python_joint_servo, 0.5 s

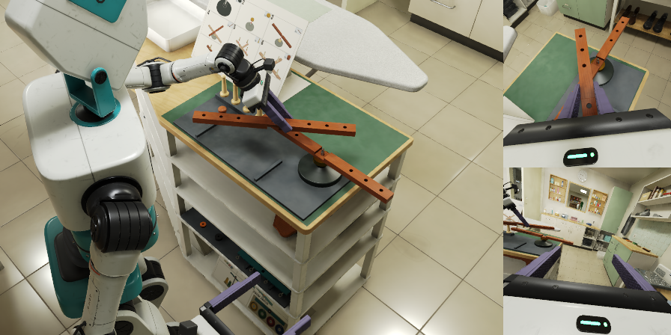R joints -24 6 82 131 111 -83 122, 286 -431 231, 95 30 -7, 31 -94 13, 128. L joints 51 31 -41 109 -132 87 21, 568 105 146, 53 -31 -79, -51 -86 0, 31. Torso joints 374. Base. Camera 42 -877 1143, 27 63 -73, 92 -39 0
right.servo_j([-0.426, 0.099, 1.429, 2.287, 1.944, -1.443, 2.132])
right.gripper.move(0.128)
left.servo_j([0.887, 0.538, -0.710, 1.907, -2.310, 1.524, 0.367])
left.gripper.move(0.031)
torso.move(0.374)
base.move(0.000, 0.000, 0.000)

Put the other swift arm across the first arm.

right.servo_j([-0.426, 0.099, 1.430, 2.286, 1.945, -1.444, 2.131])
left.servo_j([1.020, 0.305, -0.866, 1.702, -2.606, 1.632, 0.761])
left.gripper.move(0.000)
